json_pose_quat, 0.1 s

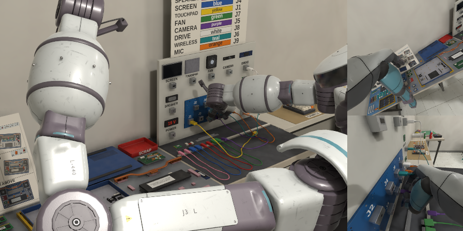R 1030 -431 66, 56 -3 -83, -7 -100 -1, 0, tips 23 44 132, 29 71 135, 9 56 78. L 608 461 483, 0 0 -100, -100 0 0, 119, tips 21 14 152, 30 -130 154, 6 -130 154. Base. Camera -397 959 887, 72 -58 -38, -63 -78 1
{"right": {"position": [1.030, -0.431, 0.066], "rotation": [0.005, 0.955, -0.037, 0.294], "gripper": 0.000, "thumb": [0.023, 0.044, 0.132], "index": [0.029, 0.071, 0.135], "middle": [0.009, 0.056, 0.078]}, "left": {"position": [0.608, 0.461, 0.483], "rotation": [0.000, -0.707, 0.707, 0.000], "gripper": 0.119, "thumb": [0.021, 0.014, 0.152], "index": [0.030, -0.130, 0.154], "middle": [0.006, -0.130, 0.154]}, "base": [0.000, 0.000, 0.000]}

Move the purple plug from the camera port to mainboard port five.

{"right": {"position": [1.034, -0.428, 0.066], "rotation": [0.006, 0.956, -0.036, 0.292], "thumb": [0.026, 0.057, 0.127], "index": [0.030, 0.058, 0.128]}, "left": {"position": [0.609, 0.461, 0.482]}}
